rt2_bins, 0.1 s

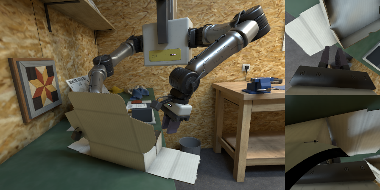R 629 -101 23, -15 0 -99, -2 -100 0, 2. L 586 163 104, 3 -28 -96, -60 -77 21, 20. Base. Camera 1078 301 343, -88 -42 -22, -42 91 -6

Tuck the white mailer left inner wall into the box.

0 128 126 128 128 128 135 254 122 131 128 123 129 150 199 128 128 128
